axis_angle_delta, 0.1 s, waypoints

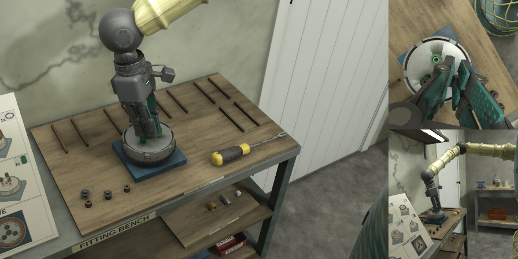R 705 -10 125, -20 -11 -97, -54 84 1, 9. Base. Camera 105 406 747, 56 -52 -65, -64 -77 6

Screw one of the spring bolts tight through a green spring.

position: -0.2 0.5 -0.2; rotation: -0.02 0.00 -1.00 29.5; gripper: 0.0
base: 0.0 0.0 0.0
